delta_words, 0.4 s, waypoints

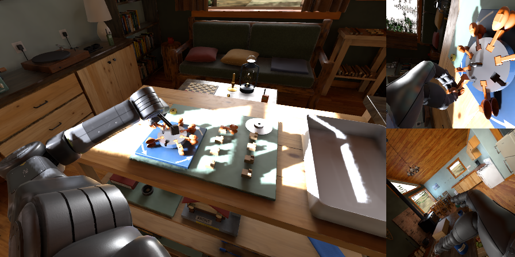R 493 -67 -123, 73 9 68, 68 -23 -70, 96, tips 15 -12 123, 21 106 124, 4 106 125, -13 107 122, -28 104 102. L -169 427 566, -51 81 30, -50 0 -86, 8, tips 15 -35 124, 23 -58 125, 7 -58 125, -10 -43 56, -22 -41 51. Base. Head 49 38. Camera 533, -3 64 77, 100 4 0

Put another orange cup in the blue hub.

R right 0 tipaway 0 L left 13 down 25 away 9 ccw 10 tipleft 1 close 8t502482493i498509497m499509496r500501500l501501501 B500500500 E496499
